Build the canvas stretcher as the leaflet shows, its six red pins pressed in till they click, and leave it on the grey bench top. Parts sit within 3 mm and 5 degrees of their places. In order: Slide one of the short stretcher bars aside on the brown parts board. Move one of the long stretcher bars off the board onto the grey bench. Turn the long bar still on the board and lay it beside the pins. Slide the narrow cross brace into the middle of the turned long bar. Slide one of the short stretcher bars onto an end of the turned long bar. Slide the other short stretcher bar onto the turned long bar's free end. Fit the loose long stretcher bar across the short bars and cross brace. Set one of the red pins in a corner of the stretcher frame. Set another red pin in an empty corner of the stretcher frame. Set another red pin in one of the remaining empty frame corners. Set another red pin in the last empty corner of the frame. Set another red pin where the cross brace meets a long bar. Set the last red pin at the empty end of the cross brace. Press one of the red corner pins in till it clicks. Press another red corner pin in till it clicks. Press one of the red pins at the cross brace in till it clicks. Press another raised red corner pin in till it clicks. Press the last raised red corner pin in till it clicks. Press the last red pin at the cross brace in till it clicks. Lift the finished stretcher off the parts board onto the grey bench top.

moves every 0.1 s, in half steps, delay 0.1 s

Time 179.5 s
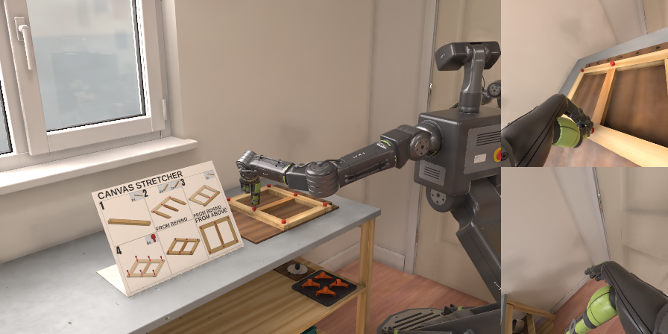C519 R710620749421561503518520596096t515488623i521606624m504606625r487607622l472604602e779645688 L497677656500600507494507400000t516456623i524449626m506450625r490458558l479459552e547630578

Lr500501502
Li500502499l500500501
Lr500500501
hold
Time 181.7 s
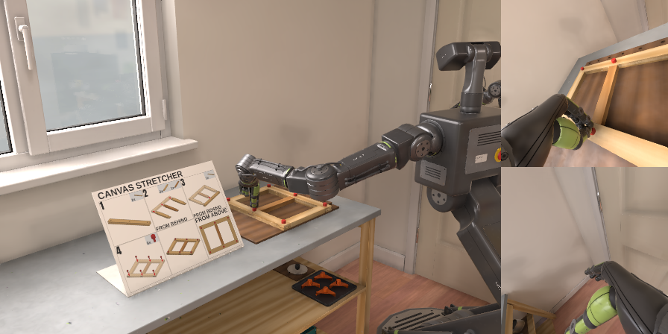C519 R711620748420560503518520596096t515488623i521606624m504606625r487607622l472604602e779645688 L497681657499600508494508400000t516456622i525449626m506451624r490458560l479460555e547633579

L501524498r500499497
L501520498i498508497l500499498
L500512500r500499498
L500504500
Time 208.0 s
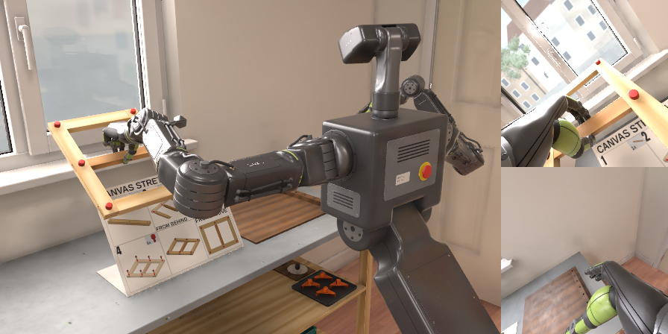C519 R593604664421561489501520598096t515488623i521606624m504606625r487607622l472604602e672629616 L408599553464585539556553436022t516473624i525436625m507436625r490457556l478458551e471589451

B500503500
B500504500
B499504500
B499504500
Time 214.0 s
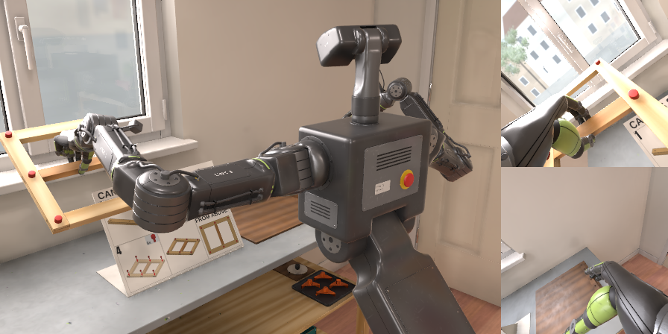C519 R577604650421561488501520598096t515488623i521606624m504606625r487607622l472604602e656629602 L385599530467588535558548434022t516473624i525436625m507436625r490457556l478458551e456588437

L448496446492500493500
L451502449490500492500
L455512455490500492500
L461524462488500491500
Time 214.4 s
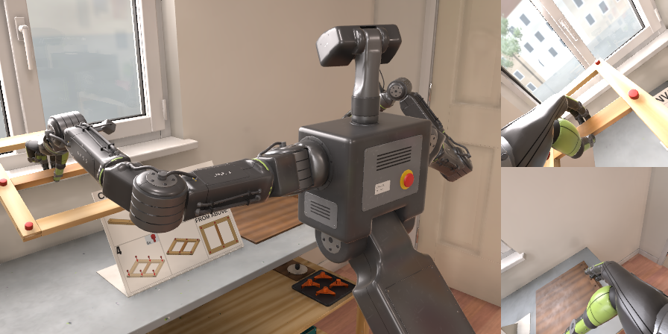C519 R577604650421561488501520598096t515488623i521606624m504606625r487607622l472604602e656629602 L374600518472591530560541431022t516473624i525436625m507436625r490457556l478458551e454589439

L469536469486500491500
L477550476486500491500t503467486
L485562484486500491500
L489570489486498491500
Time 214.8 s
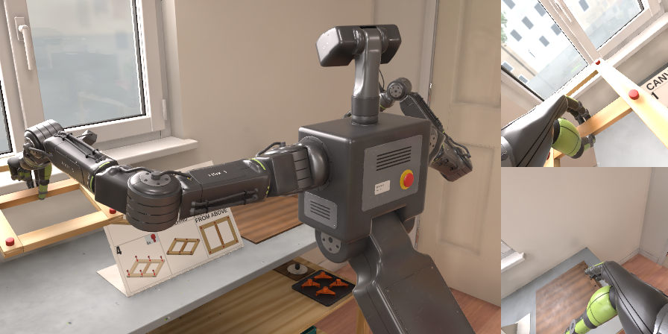C519 R577604650421561488501520598096t515488623i521606624m504606625r487607622l472604602e656629602 L367611512479595522563530428022t516473624i525436625m507436625r490457556l478458551e451590442

L494572493487498489500
L497574497488500491500
L497574497491500495500
L499574497493500495500
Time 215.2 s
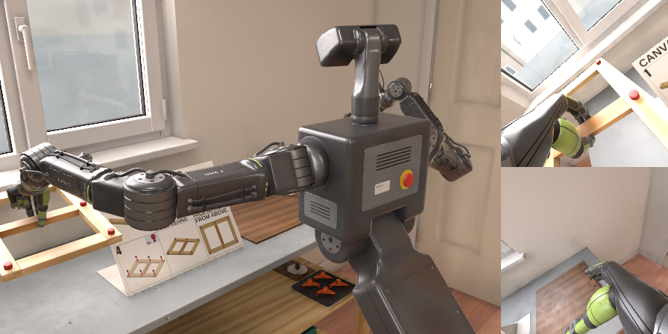C519 R577604650421561488501520598096t515488623i521606624m504606625r487607622l472604602e656629602 L366628510486598513565519426022t516473624i525436625m507435625r490457556l478458551e449591444

L501574498494500493500
L502574501494500493500
L502574501493500495500
L502574501493498495500
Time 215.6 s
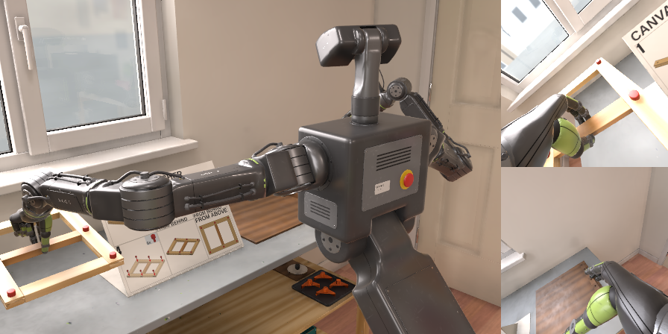C519 R577604650421561488501520598096t515488623i521606624m504606625r487607622l472604602e656629602 L365645509491599508566512425022t516473624i525436625m507435625r490457556l478458551e448593447

L500574500493498495500
L501574498493500495500
L501574498493500495500
L500572500495500496500
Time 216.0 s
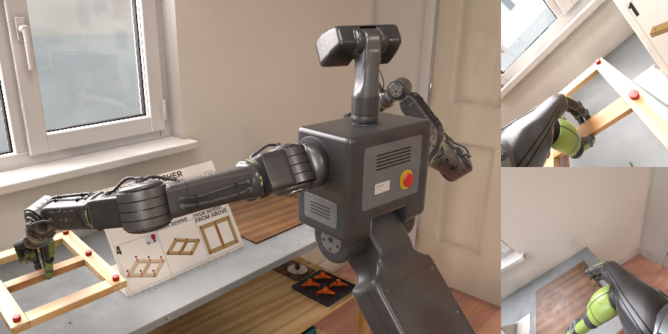C519 R577604650421561488501520598096t515488623i521606624m504606625r487607622l472604602e656629602 L365662509495600503566506425022t516473624i525436625m507435625r490457556l478458551e445596451

L502568501495500496500
L502564501495500496500
L503558499e488518527
L501548498498500499500e494518521
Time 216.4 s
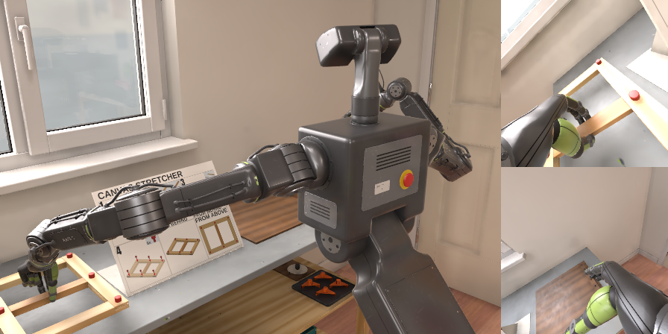C519 R577604650421561488501520598096t515488623i521606624m504606625r487607622l472604602e656629602 L365678509499600500566501425022t516472624i525436625m507435625r490457556l478458551e443602457

L500534500e493518519
L503528499
L502516501
L503510499
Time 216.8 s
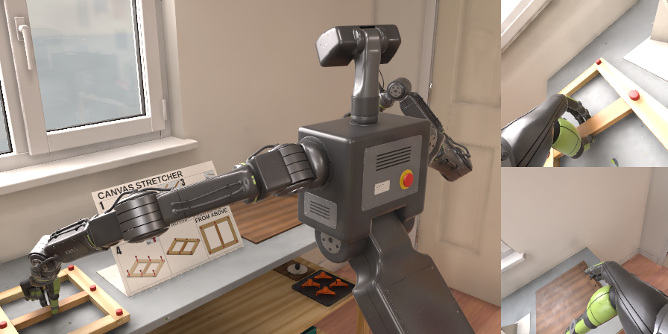C519 R577604650421561488501520598096t515488623i521606624m504606625r487607622l472604602e656629602 L365687509499600499566500425022t516472624i525436625m507435625r490457556l478458551e441606461

L502504501
L502500501
hold
hold
hold
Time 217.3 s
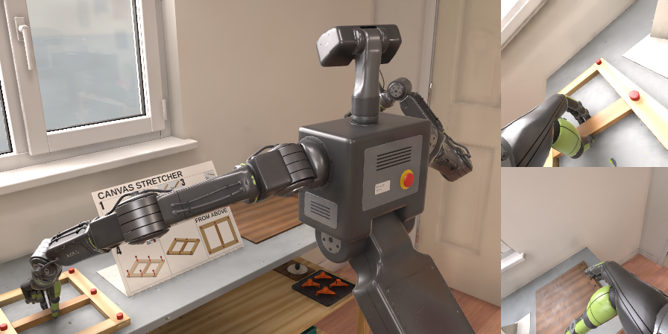C519 R577604650421561488501520598096t515488623i521606624m504606625r487607622l472604602e656629602 L365688509499600499567500425022t516472624i525436625m507435625r490457556l478458551e441607462

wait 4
Lt505467487
hold
hold
L502500501t502483495i498509498m499508497
Lt499500500i500501500m500501500
Lt500502500i500498500m500498500
Lt500504500i500496500m500496500
Lt500509500i500489500m500489500r500501502l500501501
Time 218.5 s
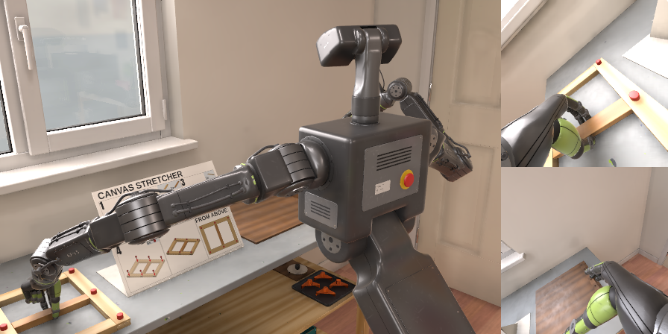C519 R577604650421561488501520598096t515488623i521606624m504606625r487607622l472604602e656629602 L365689509499600499567500425026t515475624i525434626m507434625r490457556l478458551e441607462

Lt500522499i499477499m500477499r500500504l500500503
L501498498t500519500m499480500r500501504l500501503
Li499487500r501503504l501502506
Lt500504500i499496500r500502504
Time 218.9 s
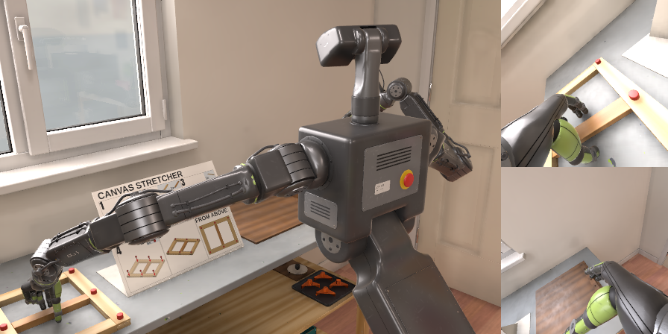C519 R577604650421561488501520598096t515488623i521606624m504606625r487607622l472604602e656629602 L365689509499600499566500425066t515494624i525413625m507413625r490458560l478459554e441607462

Lr500502504l500500503
Lr500500502l500500502
Lr500500502e503508497
Lr500500502e504514495
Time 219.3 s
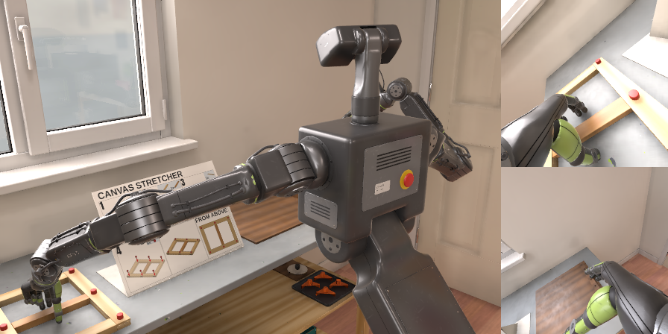C519 R577604650421561488501520598096t515488623i521606624m504606625r487607622l472604602e656629602 L365689509499600499566500425070t515496624i524411625m506411625r490460564l478460558e441607462

Lr500500502e507516494
Ll501500501e507518494
L502498501
Le506518496
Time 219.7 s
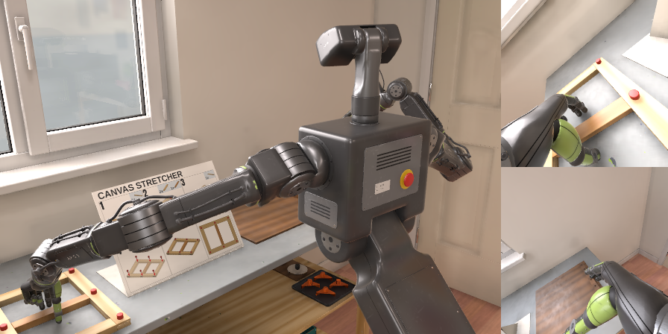C519 R577604650421561488501520598096t515488623i521606624m504606625r487607622l472604602e656629602 L365689509499600499567500425070t515496624i524411625m506411625r490460566l479461559e442611461

Le508522495
Le508522497
Le507520498
Le507522498
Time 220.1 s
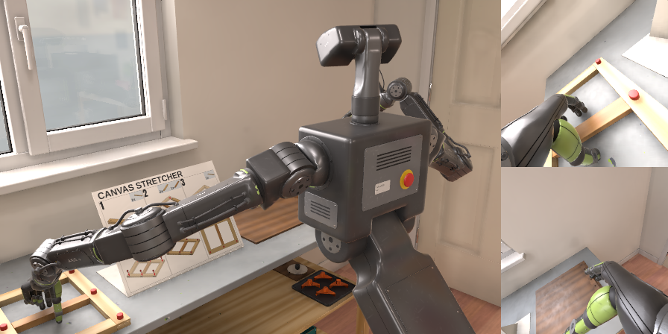C519 R577604650421561488501520598096t515488623i521606624m504606625r487607622l472604602e656629602 L365689509499600499566500425070t515496624i524411625m506411625r490460566l479461560e444615460

Le509524499
Le508526501
Le509528504
L501498503e509530505
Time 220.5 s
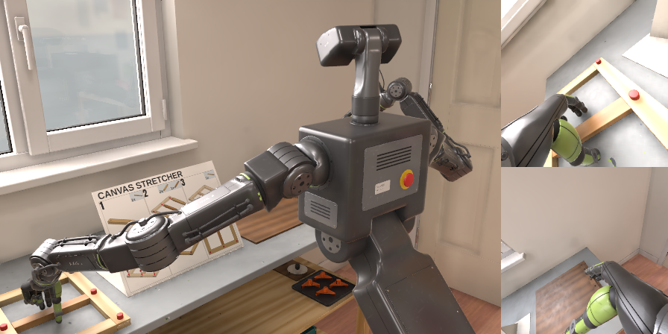C519 R577604650421561488501520598096t515488623i521606624m504606625r487607622l472604602e656629602 L365689509499600499566500425070t515496624i524411625m506411625r490460566l479461560e445620460

Le511530506
Le512532509
L500494500e511530511
L500486500e507516505
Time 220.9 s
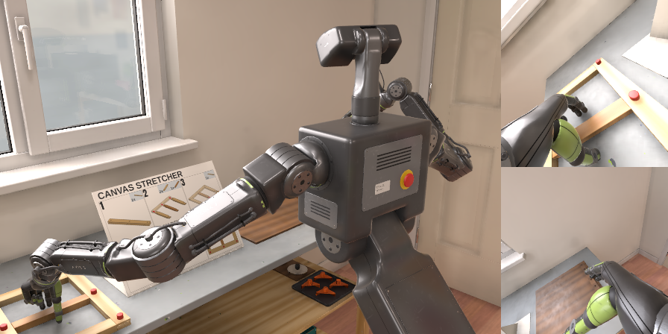C519 R577604650421561488501520598096t515488623i521606624m504606625r487607622l472604602e656629602 L365689509499600499567500425070t515496624i524411625m506411625r490460566l479461560e448626462

L502476501
L501454498502498505500
L503438497507494511500
L505432498514490518500e523482440
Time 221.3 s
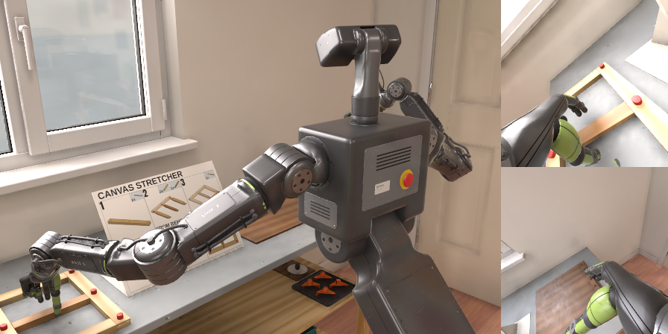C519 R577604650421561488501520598096t515488623i521606624m504606625r487607622l472604602e656629602 L365682509497600500567503426070t515496624i524411625m506411625r490460566l479461560e449627460

L507436498522488527500e535494436
L507440498528484534500e549512437
L509442499533480542500e562542449
L509446499536478546500e577580471
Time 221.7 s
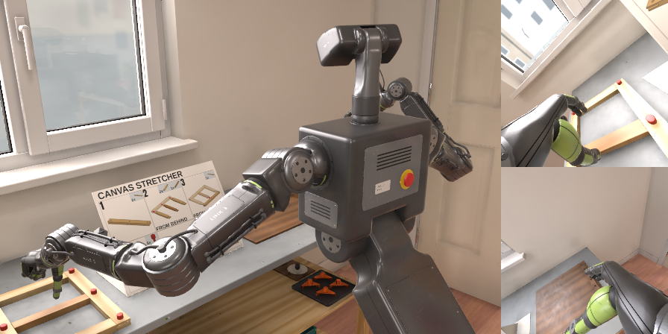C519 R577604650421561488501520598096t515488623i521606624m504606625r487607622l472604602e656629602 L365668509474595515571530436070t515496624i524411625m506411625r490460566l479461560e456625447

L509448499537476548500
L507454498537476548500
L506460500534478545500
L505468504529482537500
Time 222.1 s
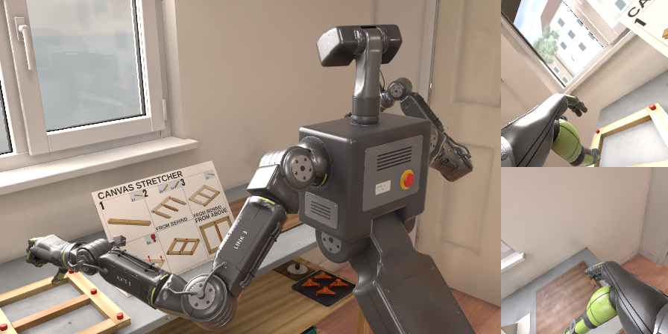C519 R577604650421561488501520598096t515488623i521606624m504606625r487607622l472604602e656629602 L366657509439573530562568460070t515496624i524411625m506411625r490460566l479461560e473645446

L502478505520488527500
L500488504511492515500
L499496502504496506500
hold
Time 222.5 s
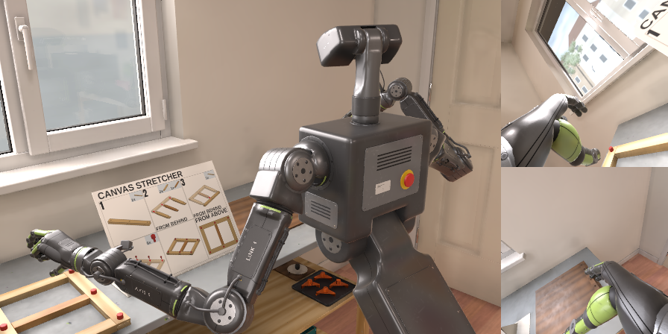C519 R577604650421561488501520598096t515488623i521606624m504606625r487607622l472604602e656629602 L366652509425558533552582474070t515496624i524411625m506411625r490460566l479461560e481657456

L500500500
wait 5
L498500499
hold
hold
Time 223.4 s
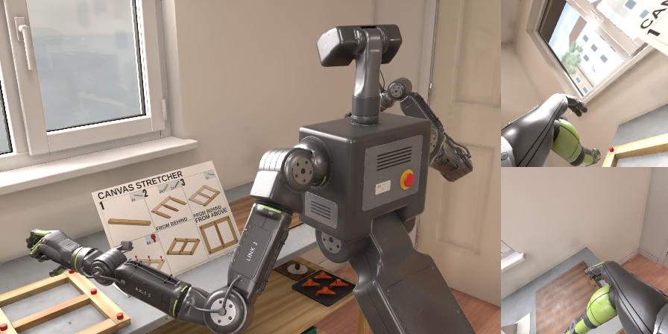C519 R577604650421561488501520598096t515488623i521606624m504606625r487607622l472604602e656629602 L366652509425558533552582474070t515496624i524411625m506411625r490460566l479461560e481657456

hold
hold
hold
hold
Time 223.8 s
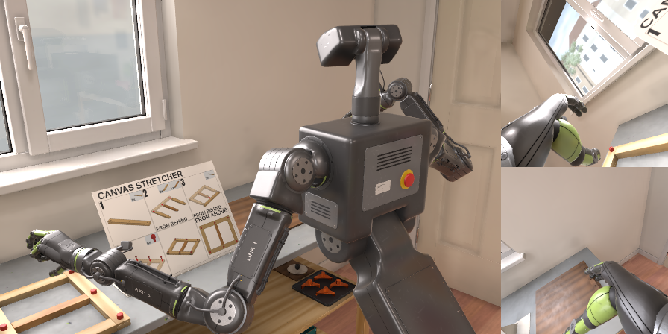C519 R577604650421561488501520598096t515488623i521606624m504606625r487607622l472604602e656629602 L366652509425558533552582474070t515496624i524411625m506411625r490460566l479461560e481657456

hold
hold
hold
hold
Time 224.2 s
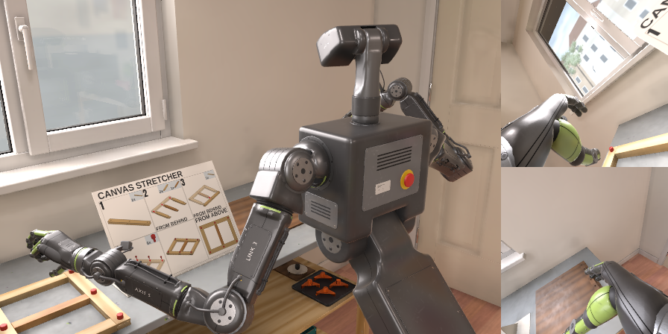C519 R577604650421561488501520598096t515488623i521606624m504606625r487607622l472604602e656629602 L366652509425558533552582474070t515496624i524411625m506411625r490460566l479461560e481657456

done
